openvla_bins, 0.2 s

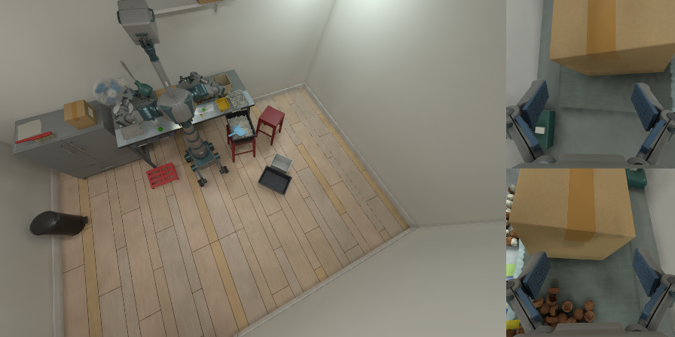R -795 -892 1856, -83 37 43, -38 -92 4, 96. L -1081 -774 1789, 42 -25 87, 36 93 9, 96. Base. Camera 2327, 5 -40 -92

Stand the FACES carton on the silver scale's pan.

128 133 141 128 128 128 255 127 134 141 128 128 128 255 128 128 128
